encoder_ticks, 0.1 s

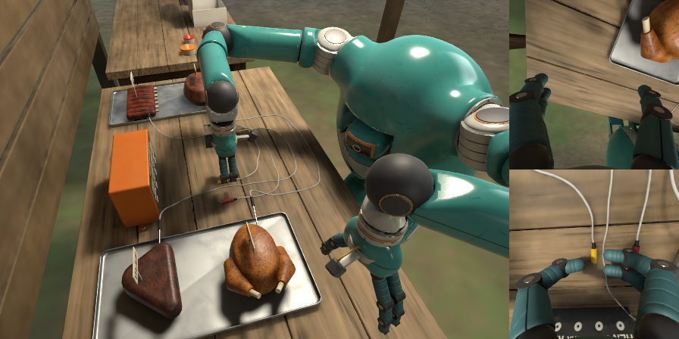R joints 105 64 -72 112 92 -88 -3, 478 -152 37, 4 -2 -100, 27 96 -1, 24, tips 0 -21 129, 12 20 130, -12 20 130. L joints 106 88 -62 113 -74 98 -38, 450 287 140, 0 0 -100, 0 -100 0, 126, tips 0 75 145, 12 -74 147, -12 -74 147. Torso joints 401. Base. Camera 716 423 641, -36 -63 -69, -86 51 -1
3245,2777,1227,3318,3094,1042,2013,24,0,-21,129,12,20,130,-12,20,130,3256,3049,1339,3336,1211,3160,1620,126,0,75,145,12,-74,147,-12,-74,147,401,0,0,2048

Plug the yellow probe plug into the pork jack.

3242,2777,1226,3319,3090,1045,2014,24,0,-21,129,12,20,130,-12,20,130,3256,3049,1338,3336,1211,3160,1620,126,0,75,145,12,-74,147,-12,-74,147,401,0,0,2048
